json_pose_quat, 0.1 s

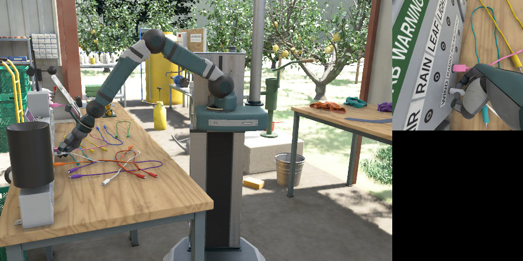R 257 -657 34, 69 -53 -50, -67 -22 -71, 0, tips 15 35 106, 18 56 110, 6 45 62. Base. Camera 1569 -142 482, -97 2 -25, 2 100 1
{"arm": {"position": [0.257, -0.657, 0.034], "rotation": [0.074, -0.602, 0.621, -0.497], "gripper": 0.000, "thumb": [0.015, 0.035, 0.106], "index": [0.018, 0.056, 0.110], "middle": [0.006, 0.045, 0.062]}, "base": [0.000, 0.000, 0.000]}

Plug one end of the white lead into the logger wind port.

{"arm": {"position": [0.258, -0.656, 0.034], "rotation": [0.074, -0.602, 0.622, -0.496], "thumb": [0.019, 0.041, 0.103], "index": [0.020, 0.050, 0.103], "middle": [0.006, 0.043, 0.069]}}
